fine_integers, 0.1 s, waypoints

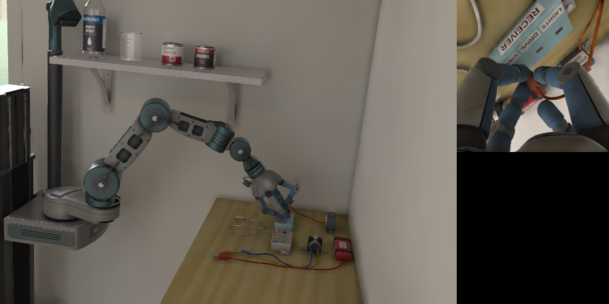R 798 55 62, 65 7 -76, 76 1 65, 20, tips 0 -18 157, 14 0 159, 0 21 124, -15 0 159. Base. Camera 801 -1598 678, -12 96 -25, 99 15 9
79849,5541,6181,18005,18645,7368,2031,0,-1838,15715,1435,0,15862,0,2093,12423,-1484,0,15901,0,0,0

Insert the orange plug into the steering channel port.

79852,5564,6092,17999,18642,7359,1992,0,-1843,15714,-253,0,15030,0,2098,12400,-434,0,15356,2,0,1
